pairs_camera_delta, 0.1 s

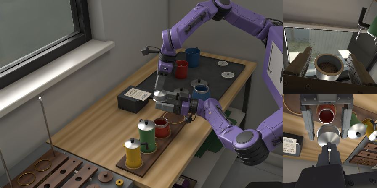R 70 -31 1357, -21 83 52, -4 52 -85, 7. L 77 24 1392, -98 -18 12, -20 52 -83, 77. Camera 940, -5 -85 -52

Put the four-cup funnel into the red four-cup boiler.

R: position x=+0 y=+0 z=+0 grip=-7 | L: position x=+0 y=+0 z=-1 grip=-40
